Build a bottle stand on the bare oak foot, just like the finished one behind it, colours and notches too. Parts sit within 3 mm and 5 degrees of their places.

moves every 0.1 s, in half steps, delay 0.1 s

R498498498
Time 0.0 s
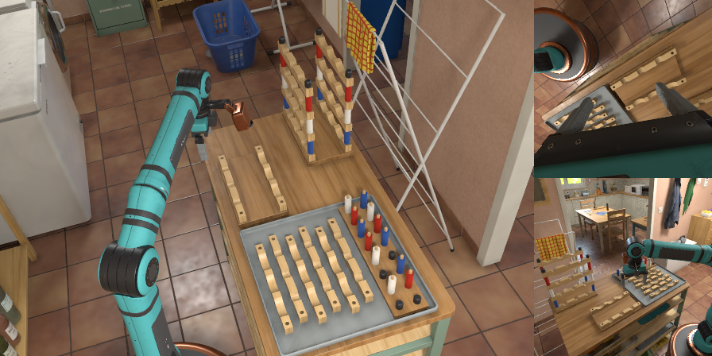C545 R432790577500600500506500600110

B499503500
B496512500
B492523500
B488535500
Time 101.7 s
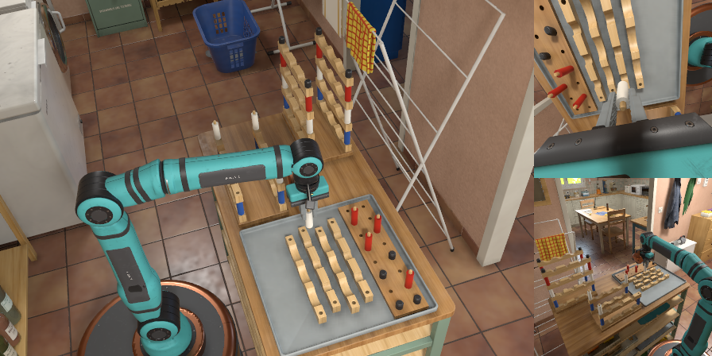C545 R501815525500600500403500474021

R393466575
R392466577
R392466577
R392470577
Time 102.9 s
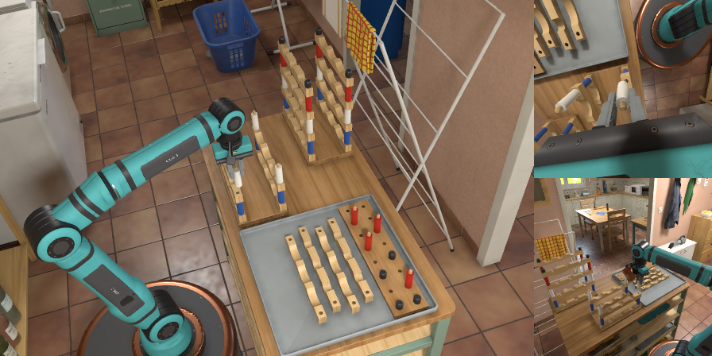C545 R452807560500600500403500474021

hold
hold
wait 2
R498508499
R498516499
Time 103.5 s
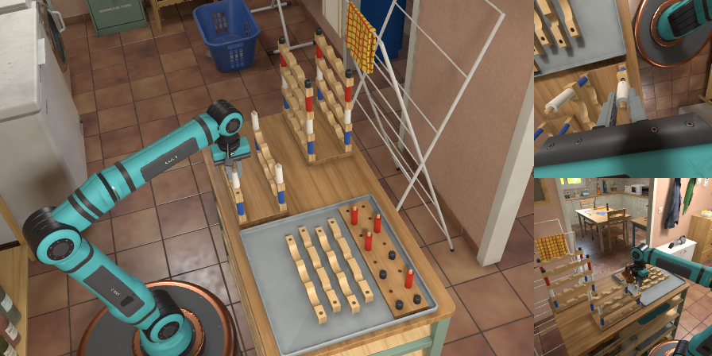C545 R452809561500600500403500474021

R498522499
R498522499
R498520499
R498518499
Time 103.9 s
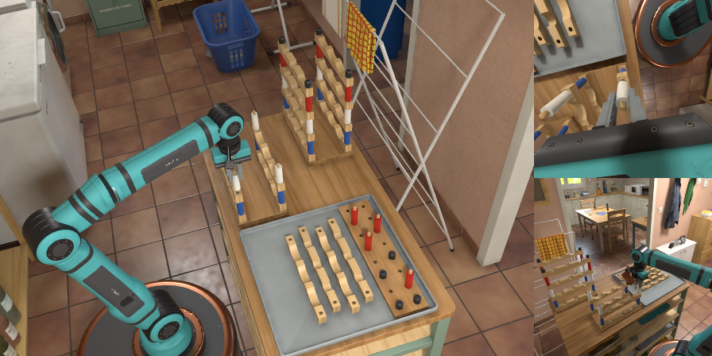C545 R452813560500600500403500474021

R498514499
R498512499
R496510499
R496510499
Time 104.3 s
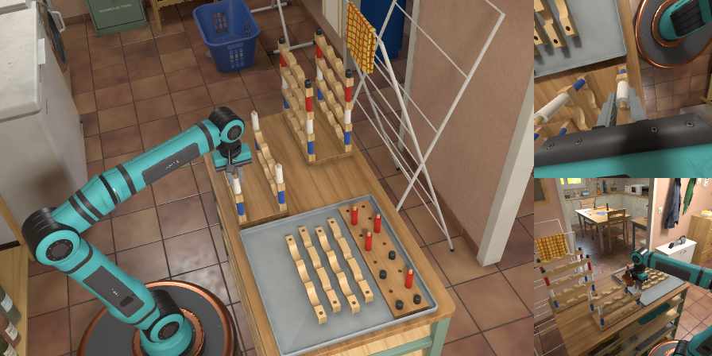C545 R452816560500600500403500474021

hold
R498502501
hold
hold
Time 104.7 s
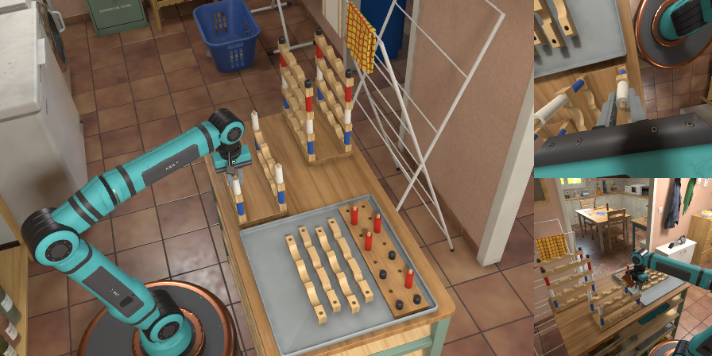C545 R452816560500600500403500474021

R498500499500500500521
R498496499
R498480499
R498458499
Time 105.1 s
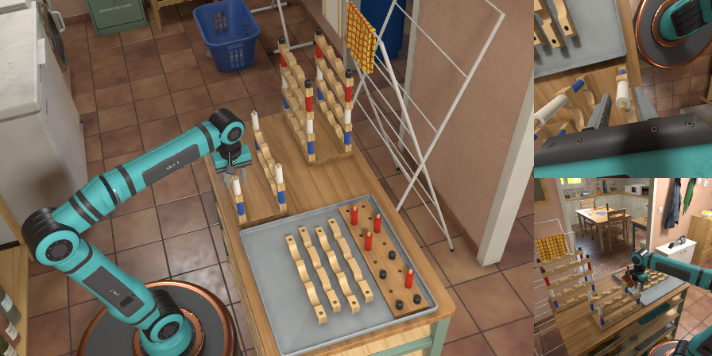C545 R452816560500600500403500474042

R498436499
R501424498
R508434488
R520454472
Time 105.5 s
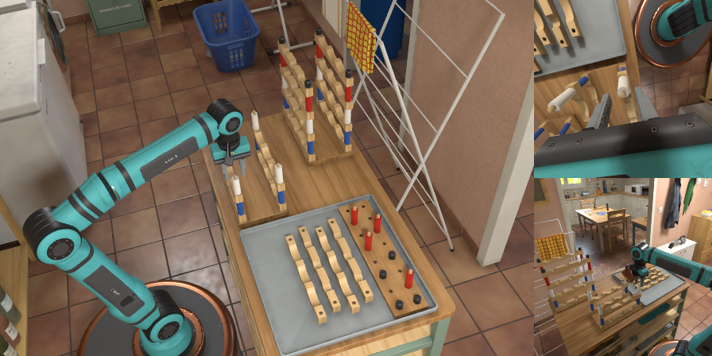C545 R453804559500600500403500474042

R537482448
R552504429
R563526413
R568540409
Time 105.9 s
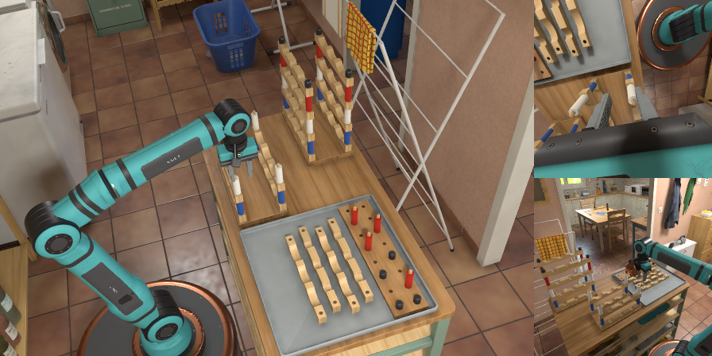C545 R462805547499600501403500474042

R569552407
R569558407498500499497
R568564409498500499497
R568566409
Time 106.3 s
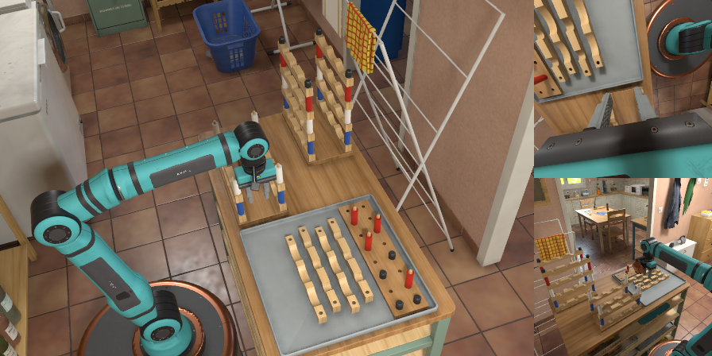C545 R473814533499600501403499474039

R566570410
R565570412
R565572412
R565572412
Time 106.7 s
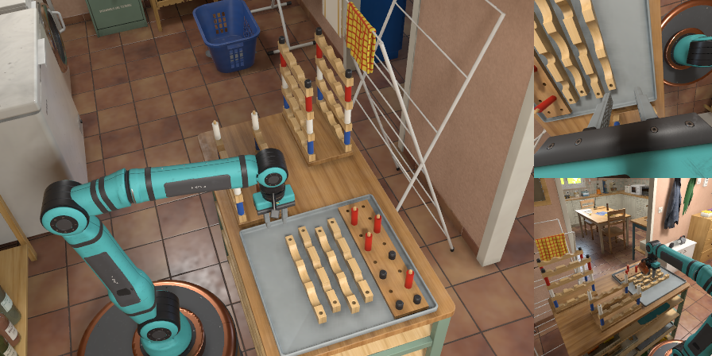C545 R484826518499600501403499474039

R565572412
R562572415
R556574424
R546572438
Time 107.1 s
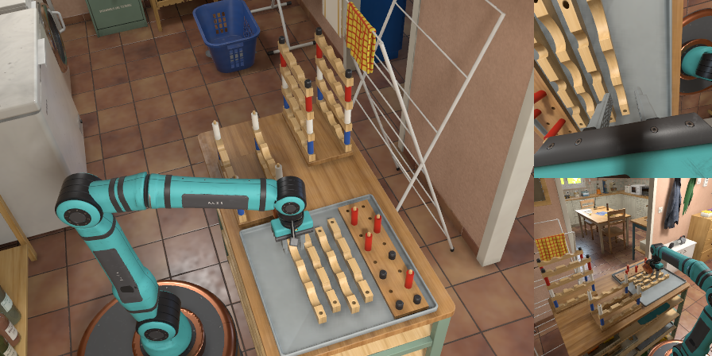C545 R495838504499600501403499474039

R530564458
R514550477
R505530491
R501514498499498498500
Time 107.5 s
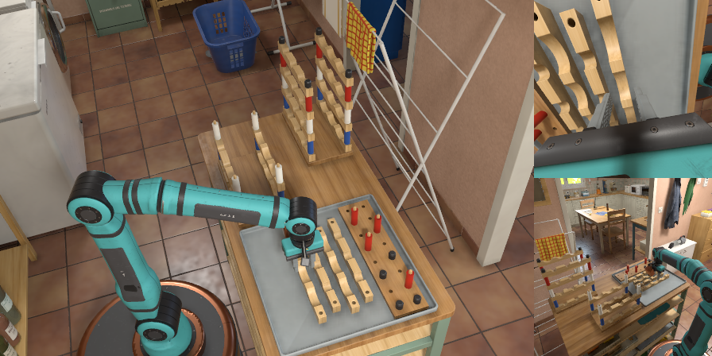C545 R500848498499600500403499474039

hold
hold
hold
R498510499
R498526499500502500500
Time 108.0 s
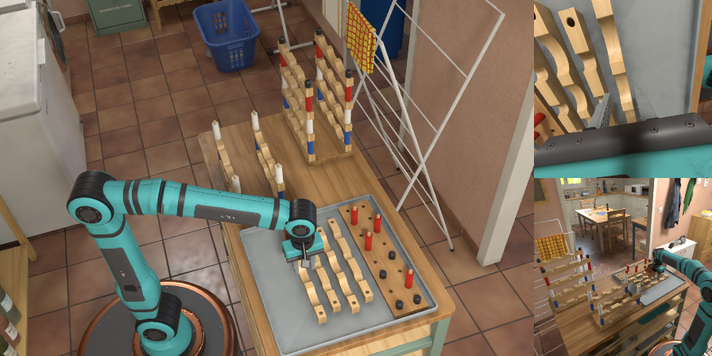C545 R500849498500600500404500473039

R498546499
R498556501
R498552501
R498542501
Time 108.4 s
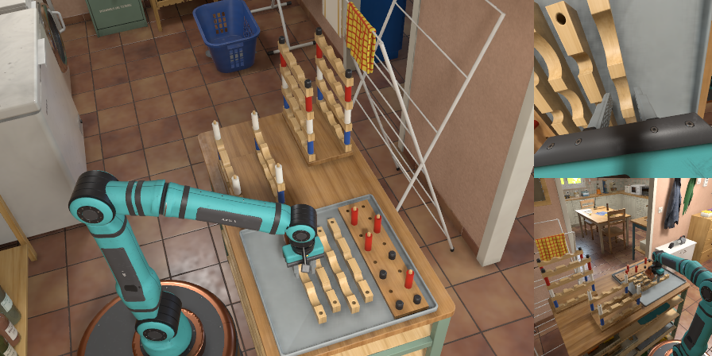C545 R500858498500600500403500474039

R498522499
hold
R498500499
R498498499500500500461
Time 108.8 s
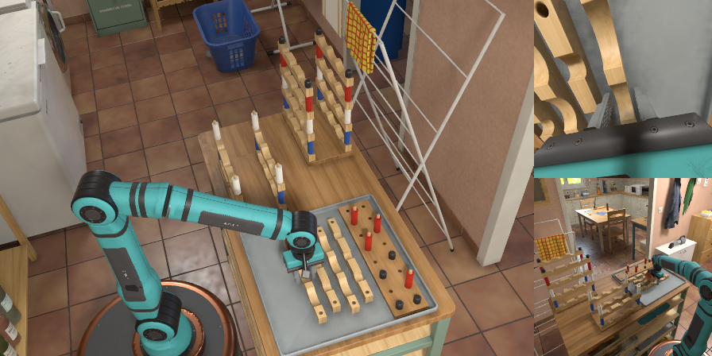C545 R500861498500600500403500474039

hold
hold
hold
R498496501
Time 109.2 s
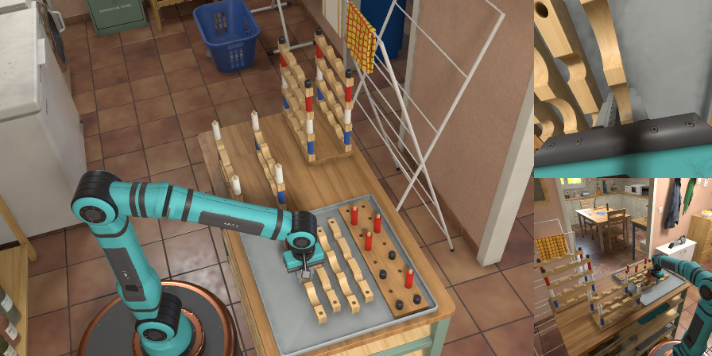C545 R500861498500600500403500474024

R498480501
R498460501
R494434509
R489416520
R478404542
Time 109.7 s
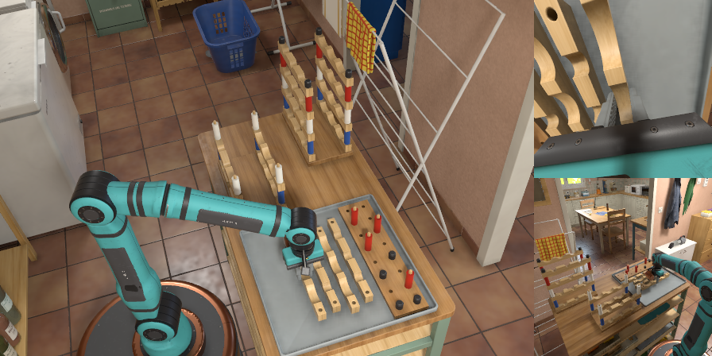C545 R499854499500600500403500474024

R467402562
R461404577
R459408582
R460410587
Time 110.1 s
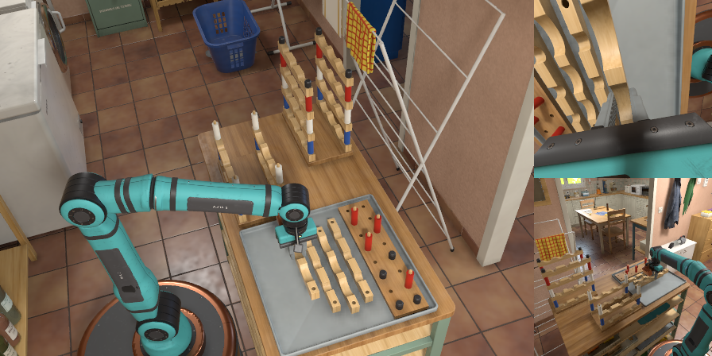C545 R494838509500600499403500474024

R462410589
R463412592
R465414594
R465420598
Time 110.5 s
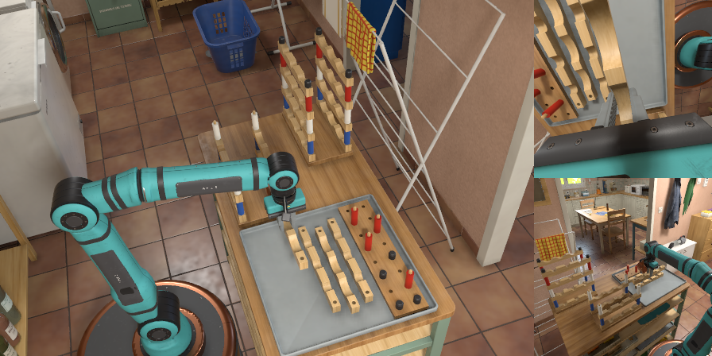C545 R488823525500600499403500474024

R466426603
R467432609
R468440612
R471448616
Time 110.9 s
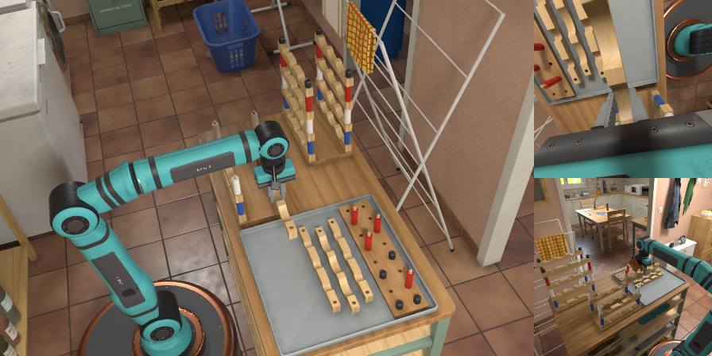C545 R482810543500600499403500474024

R474454619502498501500
R477458624
R481464625
R484470628
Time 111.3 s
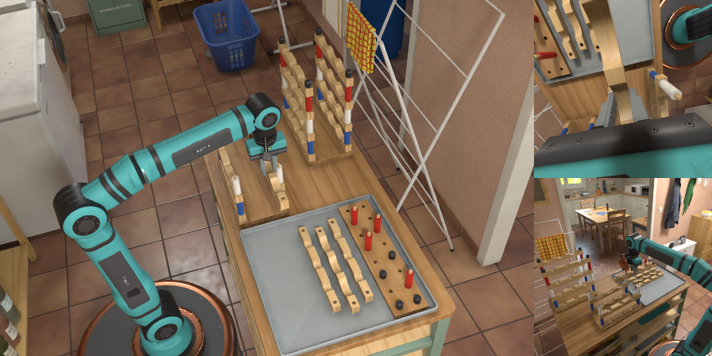C545 R478802563500600499404500474024

R487474629
R491480630
R494488629
R499498618
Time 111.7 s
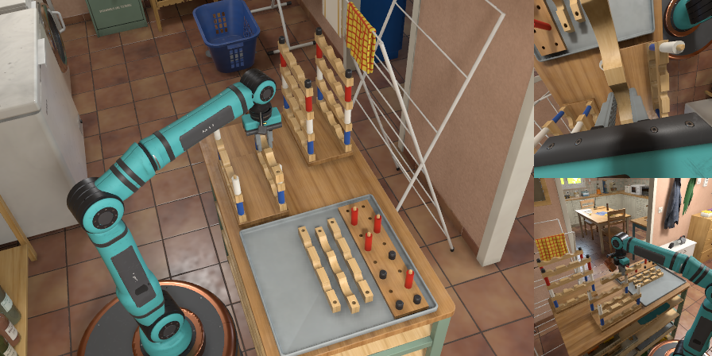C545 R476798588500600499404500473024

R499506601
R501516573
R500524544
R499518518
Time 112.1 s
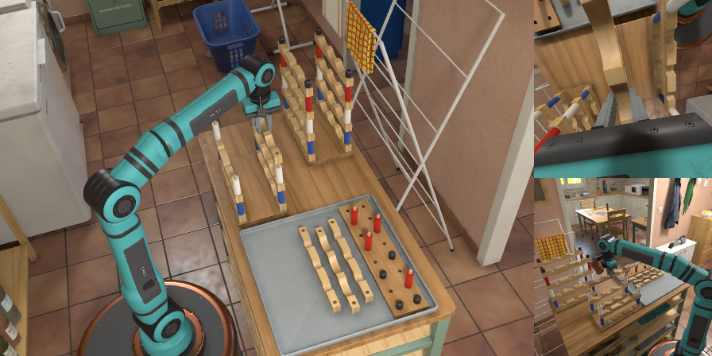C545 R476800602500600499404500473024

hold
hold
hold
hold
hold
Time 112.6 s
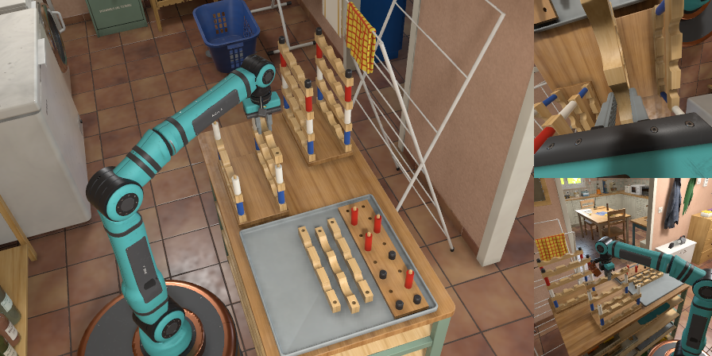C545 R476802603500600500404500473024

hold
R497498495
hold
hold
R499496498
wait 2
R498504499
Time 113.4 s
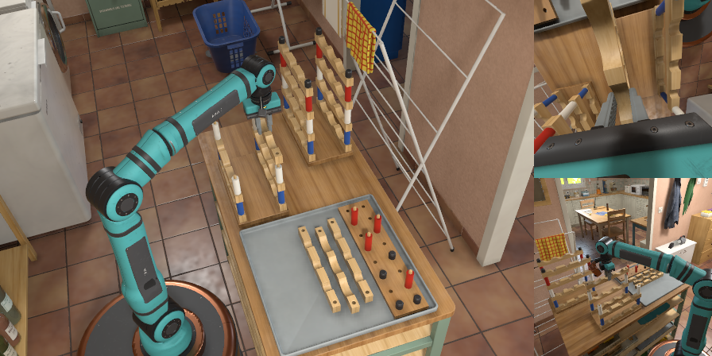C545 R476802603500600500404500473024

R498512499
R498518499
R498516499
R497512497
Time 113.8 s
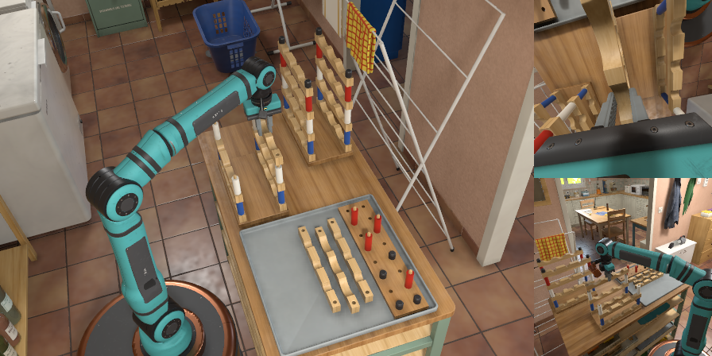C545 R476805603500600500404500473024

R497512497
R497512497
R498512499
R498510499
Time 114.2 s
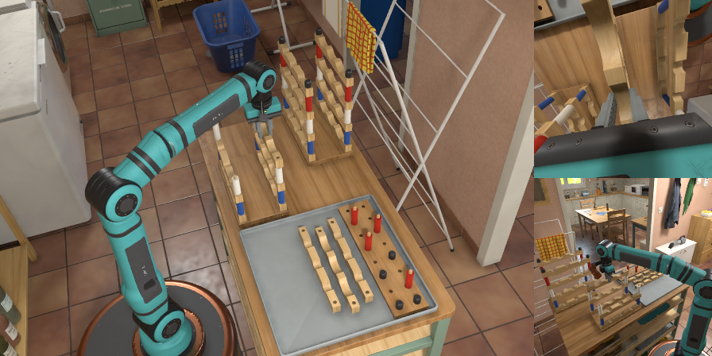C545 R476808603500600500404500473024

R499508498
hold
hold
hold
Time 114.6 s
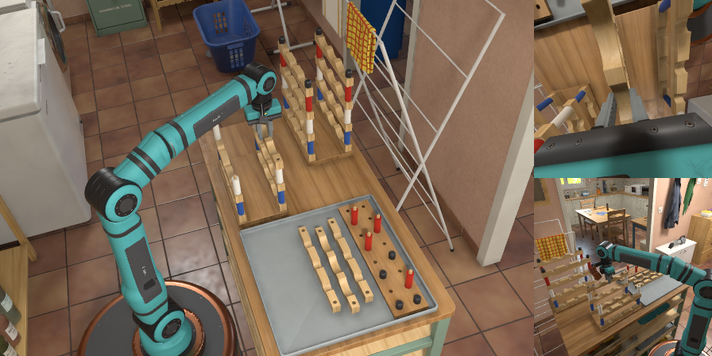C545 R476809603500600500404500473024

R499500498500500500516
R499494498
R497478497
R497456497
R497436495
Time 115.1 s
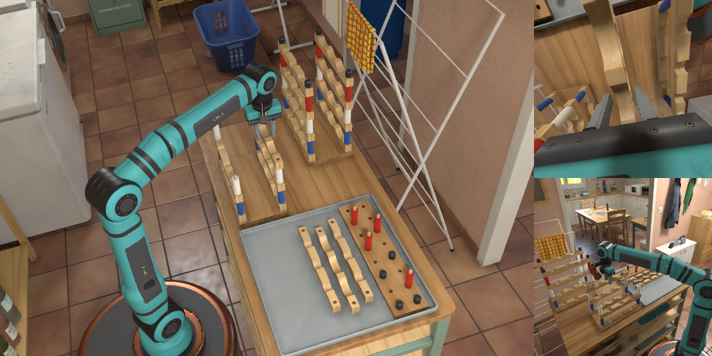C545 R476807603500600500404500473040

R501428488
R509434467
R518450441
R529470410
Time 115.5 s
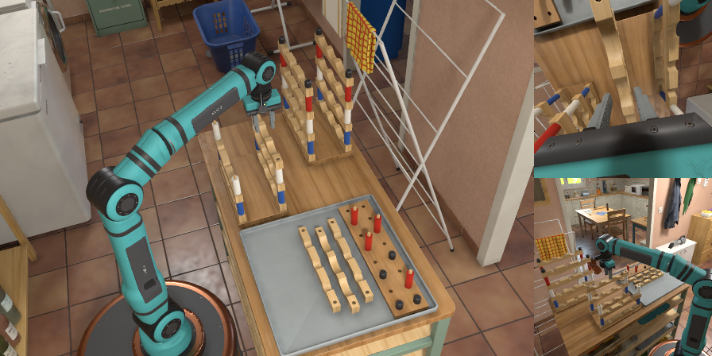C545 R477796600500600500404500473040

R535486389
R540500378
R541510374
R541518374
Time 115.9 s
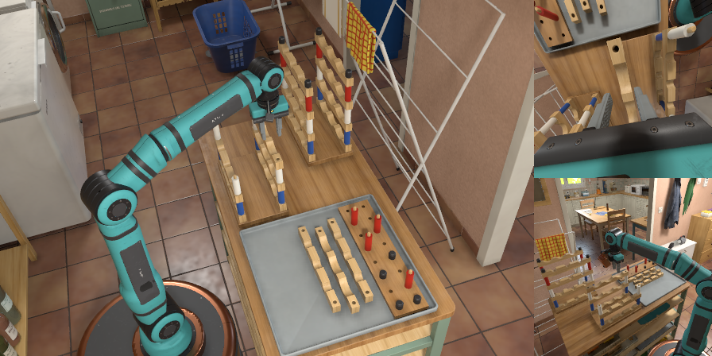C545 R484794582500600500404500473040

R541522374
R540528376
R540534376
R540540378
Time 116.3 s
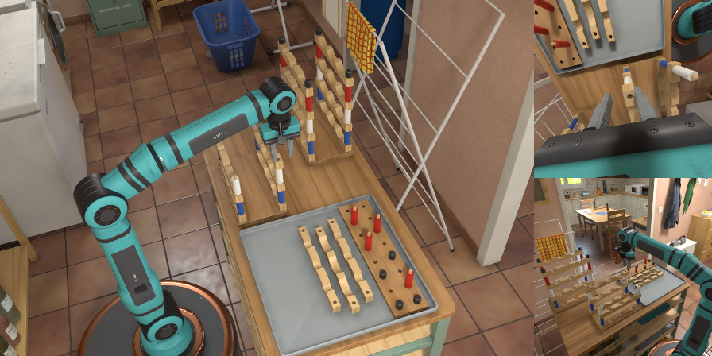C545 R491798561500600501404500473040

R539546380
R538556386
R537564390
R533576395
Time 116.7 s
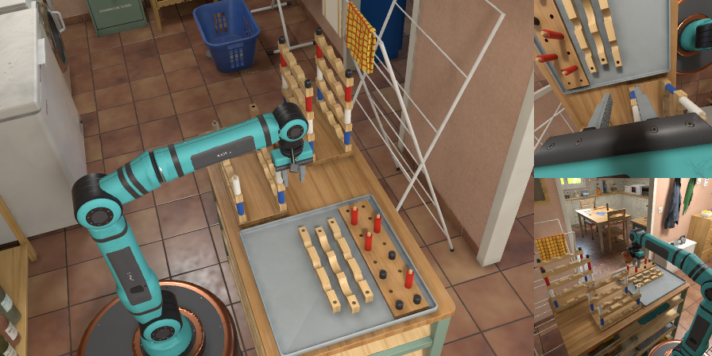C545 R498807541500600501404500473040

R532584401
R530590407
R531592411
R528596412
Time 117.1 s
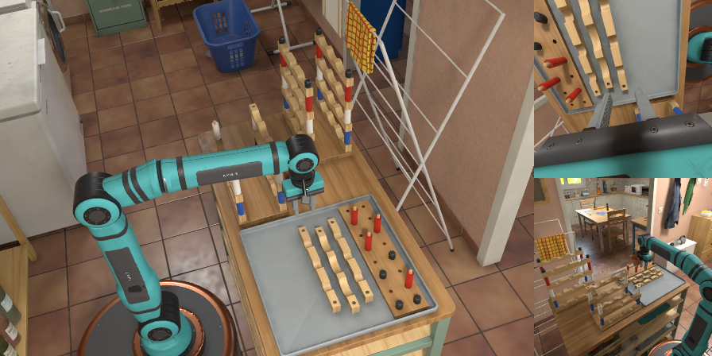C545 R504821524500600501404500473040

R527596416
R523596425
R519594439
R511580461
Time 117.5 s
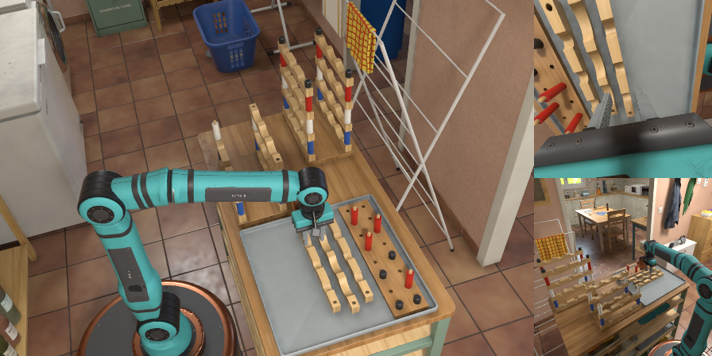C545 R509838510500600500404500474040

R505560481
R500532494
R499514498
R498502499
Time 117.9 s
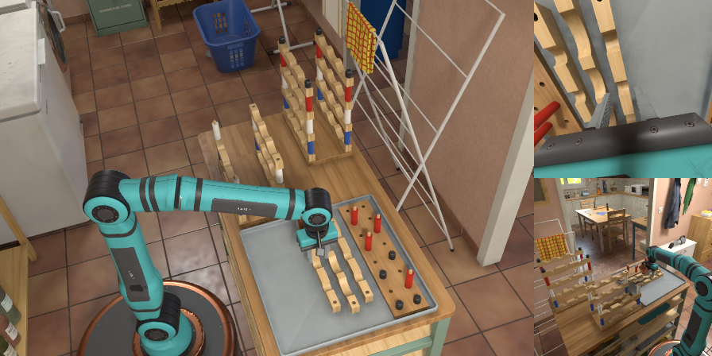C545 R510848506500600500404500473040

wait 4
R499498502
hold
hold
hold
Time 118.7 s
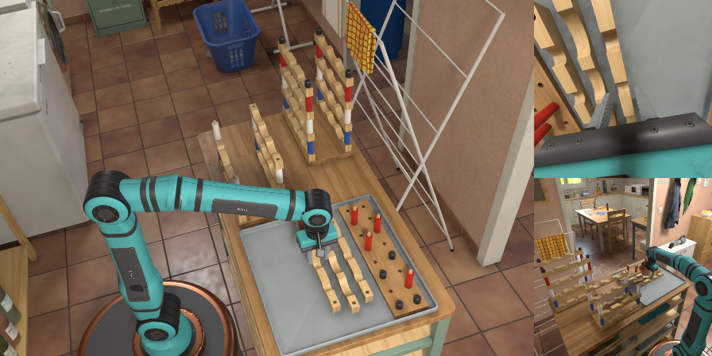C545 R510849506500600500404500473040

R498510499500502500500
R498526499
R498546499
R498556499
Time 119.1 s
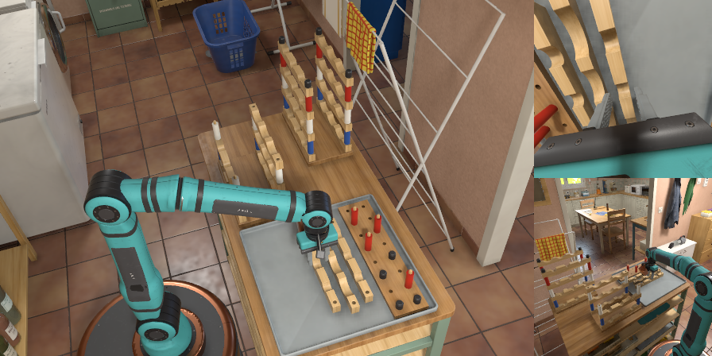C545 R510854506500600500403500474040

R498552499
R498542499
R498524499
hold
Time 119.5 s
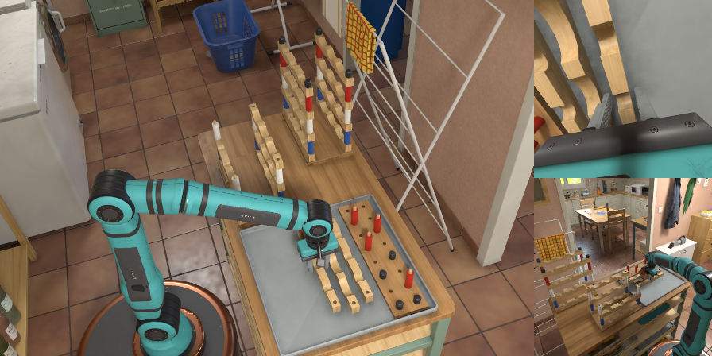C545 R511861506500600500403500474040

hold
R498498501500500500461
hold
hold
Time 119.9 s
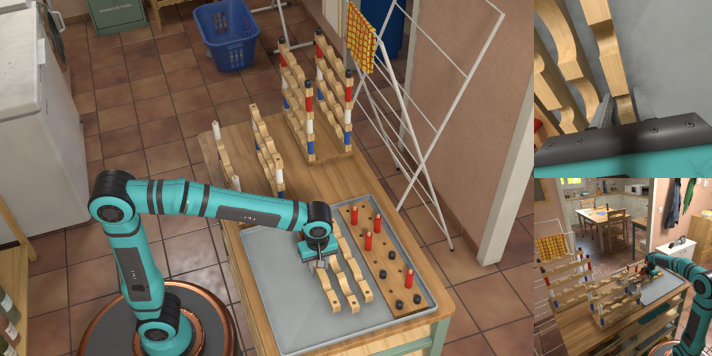C545 R510861506500600500403500474024

hold
R498494499
R498480499
R496458501
R490428508
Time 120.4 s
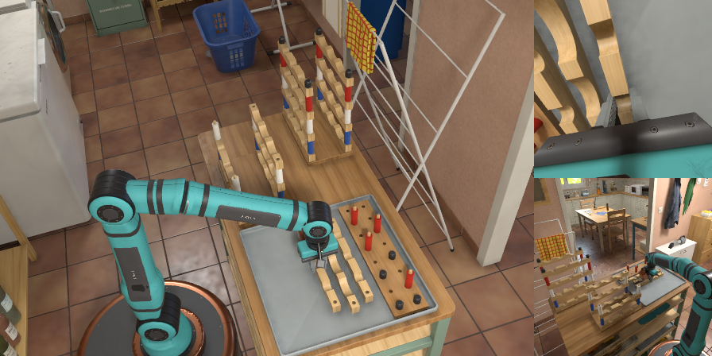C545 R510860506500600500403500474024

R479404515
R461392529
R446390541
R435392551
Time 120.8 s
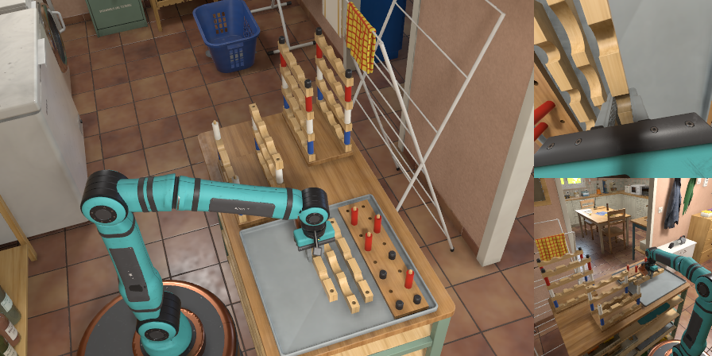C545 R506844509500600500403500474024

R431394556
R431396558
R430396560
R429400564
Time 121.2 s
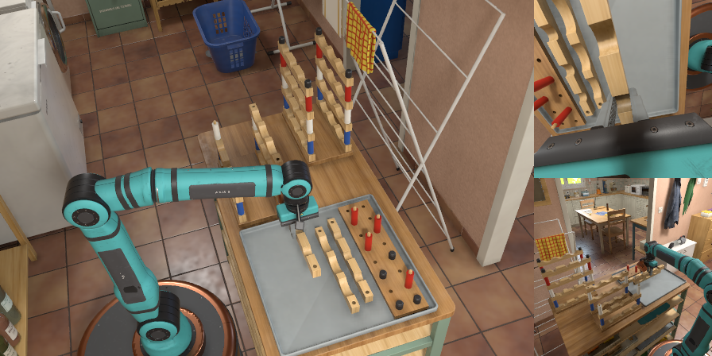C545 R495826519500600500403500474024

R428404568
R427412574
R423420579
R421432587
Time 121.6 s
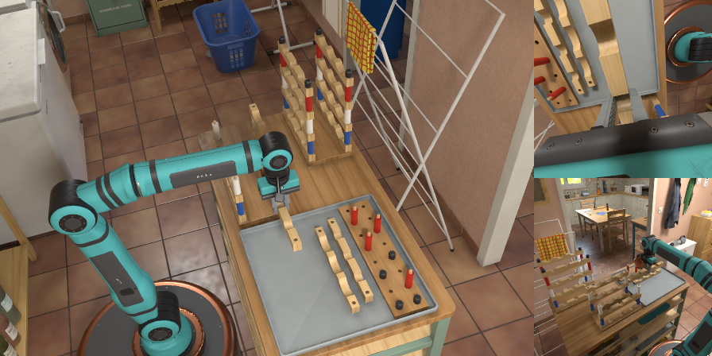C545 R481809533500600499403500474024

R419444594
R419456601
R418464605
R419472609
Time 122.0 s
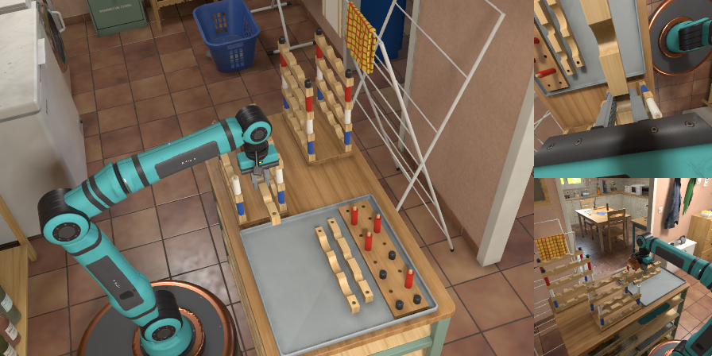C545 R467800549500600499403500474024

R423476612
R426482615
R429486618
R433492621
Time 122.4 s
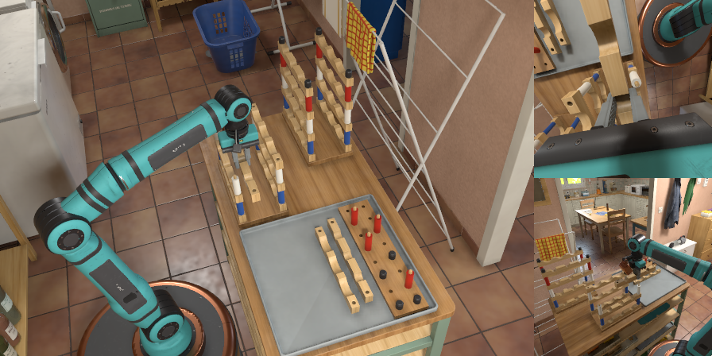C545 R456797566500600499403500474024

R437498622
R443506615
R452514601
R466524572
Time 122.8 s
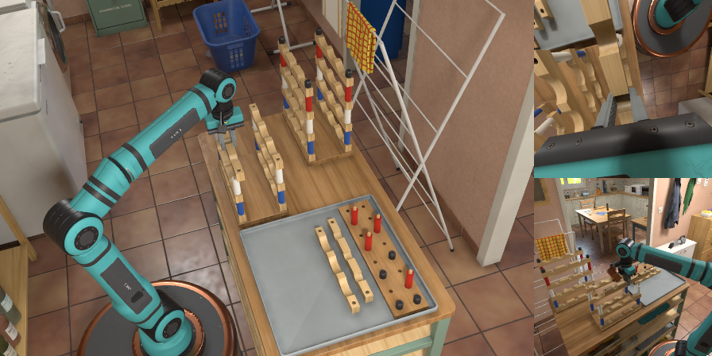C545 R446797586500600499403500474024

R480530544
R489522520
hold
hold
